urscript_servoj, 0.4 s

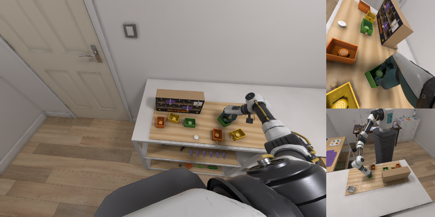R joints 9 52 58 88 -65 -73, 375 -562 38, -1 1 -100, 80 59 0, 11, tips 15 29 124, 15 65 125, 7 44 66, -10 41 59, -21 40 54. Torso joints 449. Base. Camera 63 -30 745, 59 -19 -78, -31 -95 0
servoj([0.1622, 0.9111, 1.0091, 1.5413, -1.1335, -1.2771])
rq_move(226)
set_thumb([0.015, 0.029, 0.124])
set_index([0.015, 0.065, 0.125])
set_middle([0.007, 0.044, 0.066])
set_ring([-0.010, 0.041, 0.059])
set_little([-0.021, 0.040, 0.054])
set_torso([0.449])
set_base([0.000, 0.000, 0.0000])

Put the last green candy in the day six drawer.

servoj([0.1608, 0.9117, 1.0108, 1.5411, -1.1324, -1.2760])
rq_move(229)
set_thumb([0.015, 0.028, 0.124])
set_index([0.015, 0.066, 0.125])
set_middle([0.007, 0.044, 0.067])
set_ring([-0.010, 0.041, 0.060])
set_base([0.000, 0.000, 0.0002])
